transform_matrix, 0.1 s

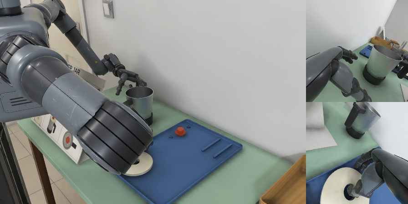R 345 -90 28, 0 0 -100, 66 75 0, 53, tips 17 12 124, 27 81 125, 6 81 125, -13 40 67. L 430 281 83, -28 -79 -55, -92 38 -8, 96, tips 17 13 122, 29 -106 123, 6 -107 125, -13 -40 66. Base. Camera 140 -845 618, 29 84 -45, 94 -35 -4
right matrix: -0.751 0.660 0.002 0.345 0.660 0.751 0.003 -0.090 0.001 0.003 -1.000 0.028; gripper: 0.053; thumb: 0.017 0.012 0.124; index: 0.027 0.081 0.125; middle: 0.006 0.081 0.125; ring: -0.013 0.040 0.067
left matrix: -0.273 -0.922 -0.276 0.430 -0.484 0.380 -0.789 0.281 0.831 -0.082 -0.550 0.083; gripper: 0.096; thumb: 0.017 0.013 0.122; index: 0.029 -0.106 0.123; middle: 0.006 -0.107 0.125; ring: -0.013 -0.040 0.066
base: 0.000 0.000 0.000

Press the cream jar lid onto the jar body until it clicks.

right matrix: -0.751 0.660 0.001 0.345 0.660 0.751 0.003 -0.090 0.001 0.003 -1.000 0.022; gripper: 0.052
left thumb: 0.017 0.014 0.122; index: 0.029 -0.105 0.123
